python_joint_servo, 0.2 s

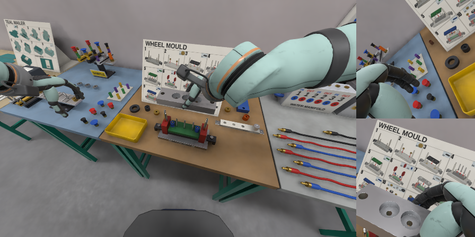R joints 126 62 -91 131 88 -78 155, 462 -22 1060, 13 49 -86, 96 -27 0, 49, tips 12 10 105, 20 72 105, 5 72 105. L joints 57 111 -29 129 110 -76 70, 444 329 1052, 0 0 -100, -100 0 0, 65, tips 12 0 104, 20 -77 105, 5 -78 105. Torso joints 189. Base. Head 1 39. Camera 179 2 1303, 64 1 -77, 1 -100 0
right.servo_j([2.202, 1.076, -1.580, 2.284, 1.541, -1.359, 2.710])
right.gripper.move(0.049)
right.move_thumb(0.012, 0.010, 0.105)
right.move_index(0.020, 0.072, 0.105)
right.move_middle(0.005, 0.072, 0.105)
left.servo_j([1.002, 1.935, -0.498, 2.256, 1.926, -1.327, 1.229])
left.gripper.move(0.065)
left.move_thumb(0.012, 0.000, 0.104)
left.move_index(0.020, -0.077, 0.105)
left.move_middle(0.005, -0.078, 0.105)
torso.move(0.189)
base.move(0.000, 0.000, 0.000)
head.move(0.010, 0.676)

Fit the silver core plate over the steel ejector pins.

right.servo_j([2.148, 1.059, -1.602, 2.311, 1.454, -1.362, 2.763])
right.gripper.move(0.035)
right.move_thumb(0.017, 0.053, 0.089)
right.move_index(0.018, 0.049, 0.101)
right.move_middle(0.005, 0.049, 0.099)
left.servo_j([1.002, 1.933, -0.498, 2.255, 1.925, -1.329, 1.230])
left.gripper.move(0.064)
left.move_thumb(0.012, -0.001, 0.104)
left.move_index(0.020, -0.078, 0.105)
head.move(0.012, 0.676)
